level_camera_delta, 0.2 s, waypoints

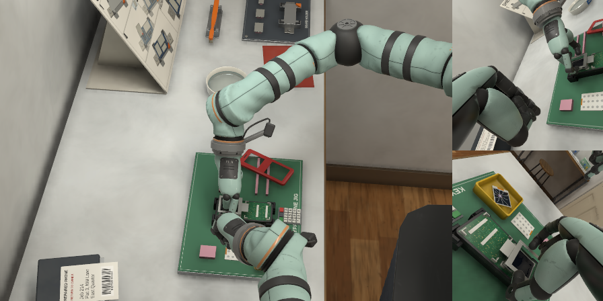R 26 1141 864, 1 100 0, -8 0 -100, 23, tips 14 15 91, 14 63 92, 5 38 53. L 17 1042 706, -13 98 16, 59 21 -78, 0, tips 18 -37 68, 15 -38 104, 5 -37 63. Base. Camera 1185, 1 75 66, 100 -1 0

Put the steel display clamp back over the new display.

R501501500500500500485t500508498i501492498m500500500 L500500500t500500500i500498500m500500500
